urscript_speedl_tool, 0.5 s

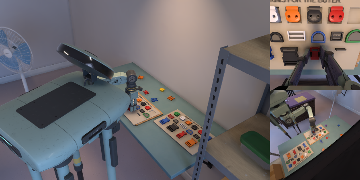R -21 1013 1307, 0 100 0, 54 0 -84, 33. Base. Camera 1042, 0 55 83, 100 0 0

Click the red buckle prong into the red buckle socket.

speedl(in_tool([0.098, -0.049, -0.065, 0.00, 0.00, -0.69]), a=5)
rq_move(158)
set_base([0.000, 0.000, 0.000])
